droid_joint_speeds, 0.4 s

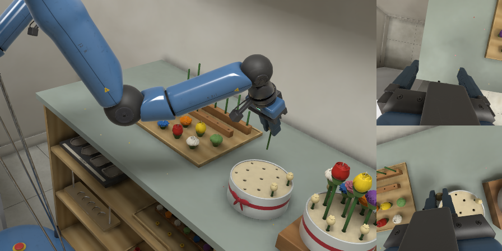R joints 38 23 92 16 -89 -29, 571 -520 175, 50 -5 -87, -9 -100 0, 17. L joints 4 -12 141 0 -105 -6, 400 238 194, 41 3 -91, -2 -100 -4, 94. Torso joints 705. Base. Camera -297 -1005 739, 63 58 -52, 71 -70 8

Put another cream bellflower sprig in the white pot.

[0.22, 0.10, -0.29, 0.09, 0.13, -0.25, 1.00, 0.01, 0.00, 0.00, 0.00, 0.00, -0.01, 0.00, 0.000, 0.000, 0.000, 0.000]
